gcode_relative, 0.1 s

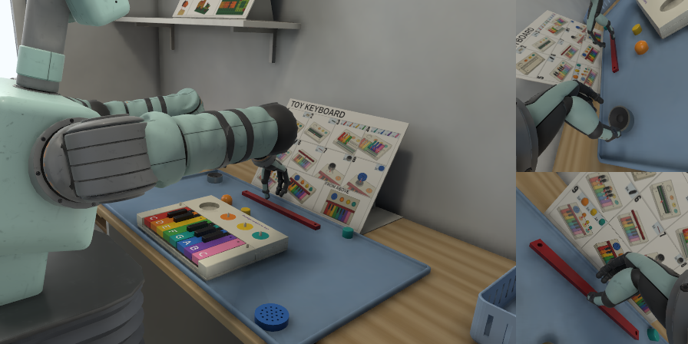R 650 53 49, 0 0 -100, 100 2 0, 29, tips 13 19 104, 18 60 105, 4 60 105. L 640 320 66, 0 0 -100, -50 86 0, 36, tips 12 -6 104, 13 -72 105, 5 -36 62. Base. Camera -96 -758 474, 61 72 -32, 77 -64 4

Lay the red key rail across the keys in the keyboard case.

T1 G91 G1 X-0.1 Y-0.7 Z0.0 A0.0 B0.0 C0.0 S29.1
T2 G91 G1 X-0.1 Y-0.9 Z0.0 A0.0 B0.0 C0.0 S36.0
